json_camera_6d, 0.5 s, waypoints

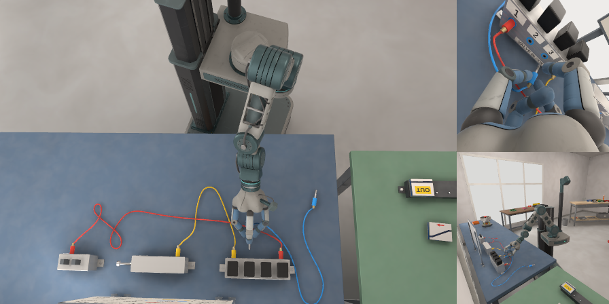R 68 260 1219, 0 94 35, -100 -3 6, 10, tips 0 -15 158, 37 0 157, 0 14 158, 24 0 99. Base. Camera 1292, -5 -30 -95
{"arm": {"position": [0.068, 0.260, 1.219], "rotation": [-0.069, 0.352, -0.934, -0.998, -0.025, 0.065], "gripper": 0.010, "thumb": [0.000, -0.015, 0.158], "index": [0.037, 0.000, 0.157], "middle": [0.000, 0.014, 0.158], "ring": [0.024, 0.000, 0.099]}, "base": [0.000, 0.000, 0.000]}

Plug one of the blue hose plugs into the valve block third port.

{"arm": {"position": [0.068, 0.281, 1.213], "rotation": [-0.083, 0.354, -0.931, -0.996, -0.055, 0.068], "gripper": 0.000, "thumb": [0.000, -0.012, 0.157], "index": [0.037, 0.000, 0.157], "middle": [0.000, 0.011, 0.156], "ring": [0.024, 0.000, 0.099]}, "base": [0.000, 0.000, 0.000]}
